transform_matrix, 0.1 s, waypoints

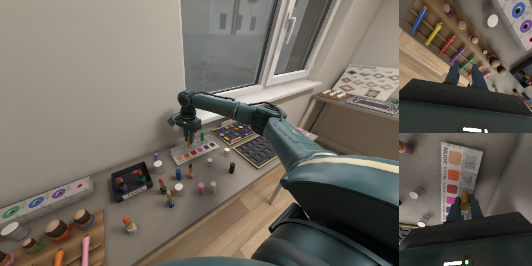R 560 -285 72, 0 1 -100, 92 38 1, 20. L 385 302 162, 1 0 -100, 51 -86 1, 30. Base. Camera 103 -48 470, 69 -45 -57, -54 -84 0
right matrix: -0.385 0.923 0.003 0.560 0.923 0.385 0.008 -0.285 0.006 0.006 -1.000 0.072; gripper: 0.020
left matrix: 0.860 0.511 0.013 0.385 0.511 -0.860 -0.003 0.302 0.009 0.010 -1.000 0.162; gripper: 0.030
base: 0.000 0.000 0.000

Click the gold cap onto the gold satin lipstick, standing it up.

right matrix: -0.382 0.924 0.009 0.560 0.924 0.382 -0.004 -0.285 -0.008 0.007 -1.000 0.072; gripper: 0.000
left matrix: 0.855 0.519 0.013 0.385 0.519 -0.855 -0.003 0.302 0.009 0.009 -1.000 0.162
